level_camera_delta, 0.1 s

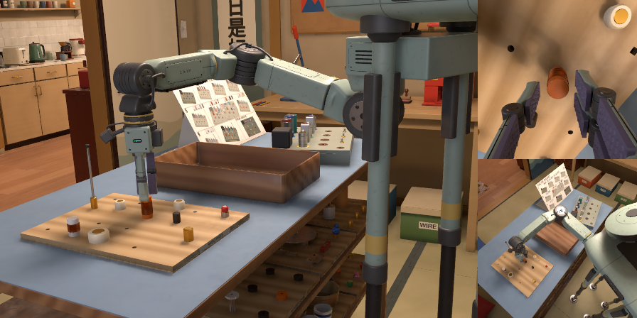R -223 359 1148, 0 100 0, -2 0 100, 37. Base. Camera 439, -1 25 97, 100 4 0

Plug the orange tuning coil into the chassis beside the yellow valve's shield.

R500520500500500500494 B500500500
